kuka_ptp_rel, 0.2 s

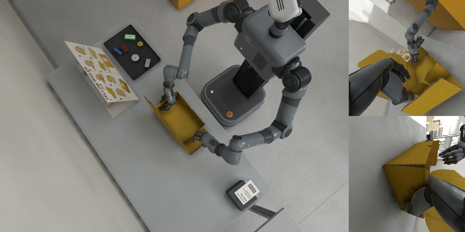R joints 17 39 -34 108 44 -44 -66, 615 -119 31, 73 -5 -68, -1 100 -7, 3, tips 14 35 123, 24 54 124, 6 55 123, -13 54 120. L joints 19 35 -1 109 81 -79 -60, 576 183 145, 34 -27 -90, -9 95 -31, 34, tips 17 -21 124, 26 -72 125, 6 -72 125, -15 -73 121. Torso joints 614. Base. Camera 792 248 1511, -13 -18 -97, -81 58 0

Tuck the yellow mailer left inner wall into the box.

R: PTP_REL {A1 0.00, A2 -0.07, A3 -0.06, A4 -0.11, A5 -0.06, A6 0.07, A7 -0.03}
R: GRIP(0.0)
L: PTP_REL {A1 2.05, A2 0.00, A3 5.16, A4 -7.89, A5 8.09, A6 -6.10, A7 -1.68}
L: GRIP(34.7)
SET_torso({t1 0.8})
